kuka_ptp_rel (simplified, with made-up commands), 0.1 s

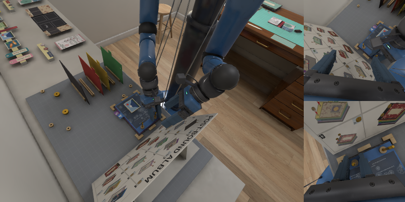R joints -48 6 93 14 -73 152, 370 184 44, 13 48 -87, 97 -25 0, 28. L joints 29 -16 140 34 -99 104, 398 254 198, 56 -32 -76, -76 -57 -32, 94. Torso joints 717. Base. Camera 651 391 670, -43 -37 -82, -74 67 8

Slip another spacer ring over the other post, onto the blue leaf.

R: PTP_REL {A1 -0.01, A2 0.04, A3 0.85, A4 -0.07, A5 -0.86, A6 0.22}
